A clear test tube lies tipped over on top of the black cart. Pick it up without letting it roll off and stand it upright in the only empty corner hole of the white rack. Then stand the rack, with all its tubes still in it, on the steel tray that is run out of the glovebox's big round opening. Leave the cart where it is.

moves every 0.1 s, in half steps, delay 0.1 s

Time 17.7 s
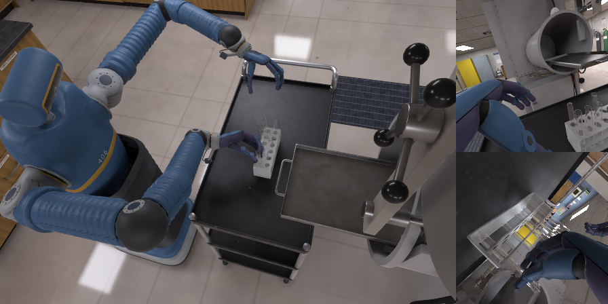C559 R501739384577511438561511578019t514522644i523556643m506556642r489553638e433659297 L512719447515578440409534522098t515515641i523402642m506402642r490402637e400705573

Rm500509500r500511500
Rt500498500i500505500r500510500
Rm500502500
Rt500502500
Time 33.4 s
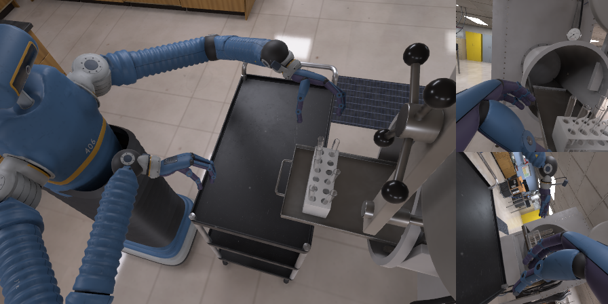C559 R459708346554580475581458542034t514516644i523566643m506565642r489567638e389680228 L549685385511555417402519500099t515515641i523402642m506401642r490401637e458721517

done
